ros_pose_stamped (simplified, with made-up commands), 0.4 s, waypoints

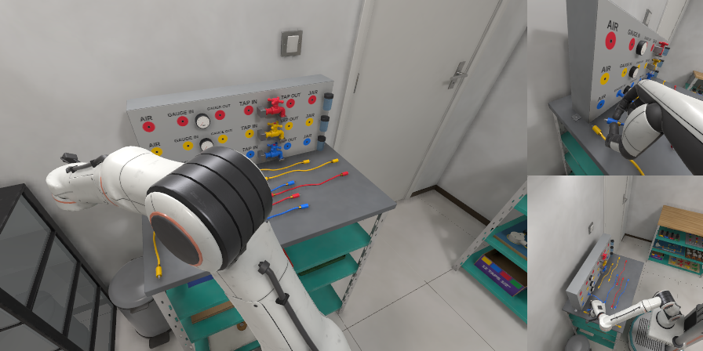R 705 202 62, 46 -1 -89, 36 -91 20, 0, tips 26 51 154, 27 78 156, 9 64 89, -15 61 79, -31 60 72. Base. Head -23 38. Camera 20 123 586, 72 -31 -62, -40 -92 0
pose: {position: {x: 0.7048, y: 0.2024, z: 0.0615}, orientation: {x: 0.950, y: 0.202, z: 0.231, w: 0.056}}
gripper: {position: 0.0000}
thumb: {thumb_x: 0.0256, thumb_y: 0.0508, thumb_z: 0.1544}
index: {index_x: 0.0268, index_y: 0.0779, index_z: 0.1562}
middle: {middle_x: 0.0094, middle_y: 0.0641, middle_z: 0.0886}
ring: {ring_x: -0.0146, ring_y: 0.0610, ring_z: 0.0793}
little: {little_x: -0.0314, little_y: 0.0596, little_z: 0.0718}
base: {forward: 0.0000, left: 0.0000, turn_left: 0.000}
head: {pan: -0.409, tilt: 0.672}

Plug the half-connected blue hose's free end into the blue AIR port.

pose: {position: {x: 0.7305, y: 0.1746, z: 0.0499}, orientation: {x: 0.956, y: 0.072, z: 0.229, w: 0.169}}
thumb: {thumb_x: 0.0272, thumb_y: 0.0640, thumb_z: 0.1481}
index: {index_x: 0.0291, index_y: 0.0661, index_z: 0.1498}
middle: {middle_x: 0.0094, middle_y: 0.0641, middle_z: 0.0885}
ring: {ring_x: -0.0150, ring_y: 0.0615, ring_z: 0.0791}
little: {little_x: -0.0308, little_y: 0.0596, little_z: 0.0718}
